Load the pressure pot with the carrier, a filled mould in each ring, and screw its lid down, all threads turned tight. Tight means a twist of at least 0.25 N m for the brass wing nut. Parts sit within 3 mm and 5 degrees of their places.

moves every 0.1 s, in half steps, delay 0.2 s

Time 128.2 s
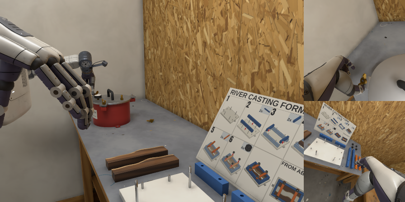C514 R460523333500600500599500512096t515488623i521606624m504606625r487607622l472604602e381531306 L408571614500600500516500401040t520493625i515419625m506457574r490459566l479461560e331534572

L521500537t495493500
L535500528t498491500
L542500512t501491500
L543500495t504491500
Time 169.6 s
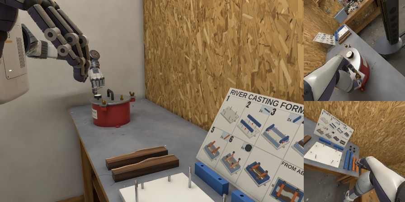C514 R460507334500600500599500512096t515488623i521606624m504606625r487607622l472604602e381515306 L414571609500600499460501592014t520473624i515432625m507457574r490460566l479461560e349508582

L499476493501434502500i502502500
L509462477501446502500t500494499i501506499
L519454452501462502500t517476496i502519494m500500498r500500498l500500498
L530456427502474499500t519463489i504530487m500500497r500500497
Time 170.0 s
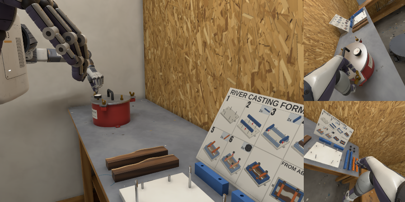C514 R460507334500600500599500512096t515488623i521606624m504606625r487607622l472604602e381515306 L413569608499600500425500566018t495478621i516433625m507457574r490460566l479461560e336513576

L538462409502478499500t512467487i505528487m500500497r500500497l501500497
L540476399499480498500t503514505i497485505m500500502r500500502l500500501e476504484
L543486397499480498500i497483506r500500502e485504489
L543498394499478498500i497485505r500500502e491504492
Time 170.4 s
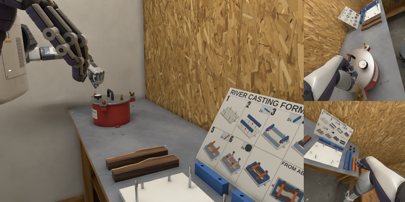C514 R460507333500600500599500512096t515488623i521606624m504606625r487607622l472604602e381515306 L419561593499600501414499551000t511456619i518451620m507457571r490460563l479461557e328513572

L545510396500478500500r500500501e497496500
L542522398500480500500
L540530402499480498500
L533530419499484498500
